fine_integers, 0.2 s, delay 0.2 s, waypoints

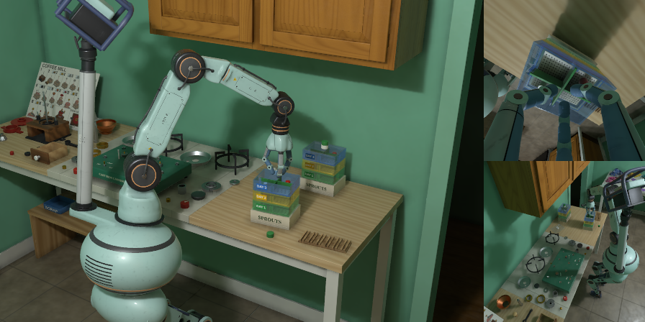R 317 -319 189, -5 0 -100, 12 -99 -1, 22, tips 0 -20 146, 16 9 146, -16 9 147. Base. Camera -1435 -1264 1116, 77 48 -41, 53 -85 0
31708,-31918,18892,-31279,-1845,751,2220,0,-1957,14641,1647,937,14641,-1635,924,14684,0,0,0

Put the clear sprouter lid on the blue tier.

35273,-29693,20692,-31232,-1925,706,4248,0,-2935,14642,2545,1485,14645,-2558,1478,14684,-1,-17,0
